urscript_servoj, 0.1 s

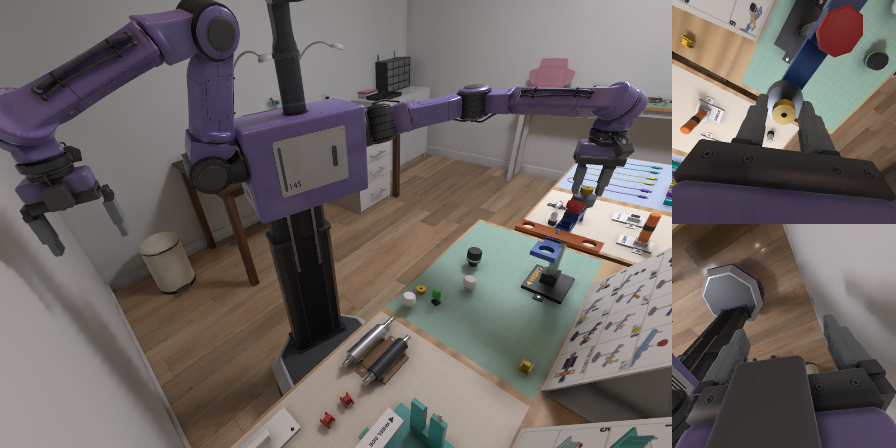R joints 170 -20 -71 128 40 -82 -55, 204 -487 397, 0 0 -100, 0 -100 0, 94. L joints 109 75 74 67 -47 -114 155, 496 593 264, 1 -3 -100, -81 -59 1, 39. Torso joints 788. Base. Camera 850 -295 682, -77 36 -53, 48 87 -10
servoj([2.9648, -0.3494, -1.2444, 2.2308, 0.7063, -1.4244, -0.9547]) # right
rq_move(0) # right
servoj([1.9023, 1.3110, 1.2839, 1.1685, -0.8184, -1.9957, 2.7122]) # left
rq_move(149) # left
set_torso([0.788])
set_base([0.000, 0.000, 0.0000])

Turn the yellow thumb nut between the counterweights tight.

servoj([1.9132, 1.3062, 1.2666, 1.1624, -0.8102, -1.9972, 2.8143]) # left
